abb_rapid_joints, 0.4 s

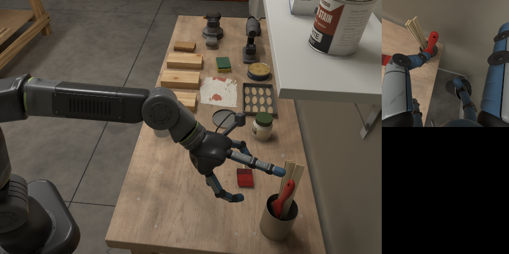R joints 16 7 -21 92 159 -38 -45, 482 -408 268, 41 -62 -67, -89 -42 -16, 71, tips 0 -49 147, 113 0 131, 0 37 147, -113 0 131. Camera 150 -642 821, 44 56 -70, 78 -62 -1
MoveAbsJ [15.6,7.0,-21.4,91.9,159.1,-37.8,-45.5], vmax, fine, tool0;
g_MoveTo 70.7;
Set_thumb [0.0,-49.4,147.0];
Set_index [112.9,0.0,130.7];
Set_middle [0.0,37.2,147.2];
Set_ring [-112.9,0.0,130.8];

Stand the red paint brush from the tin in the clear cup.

MoveAbsJ [37.8,11.9,0.5,86.4,164.8,-36.3,-61.9], vmax, fine, tool0;
g_MoveTo 46.8;
Set_thumb [0.0,-34.5,146.1];
Set_index [114.7,0.0,129.0];
Set_middle [0.0,28.3,146.2];
Set_ring [-114.7,0.0,129.0];
